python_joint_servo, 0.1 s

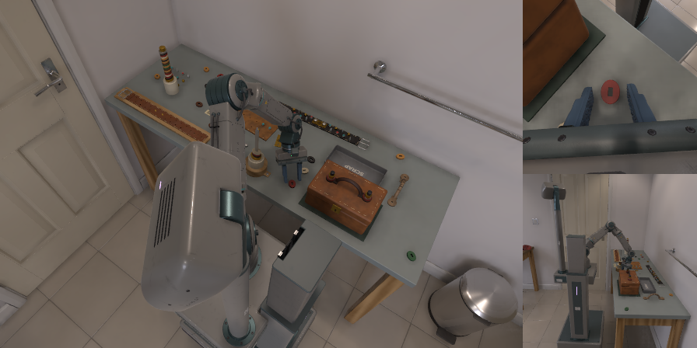R joints 46 53 -39 107 15 54 -48, 101 -404 33, -38 33 -86, 67 74 -1, 44. Torso joints 527. Base. Camera -203 275 1118, 31 -47 -82, -81 -59 3
arm.servo_j([0.800, 0.932, -0.681, 1.864, 0.263, 0.949, -0.838])
arm.gripper.move(0.044)
torso.move(0.527)
base.move(0.000, 0.000, 0.000)

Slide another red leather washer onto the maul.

arm.servo_j([0.813, 0.956, -0.665, 1.880, 0.276, 0.905, -0.846])
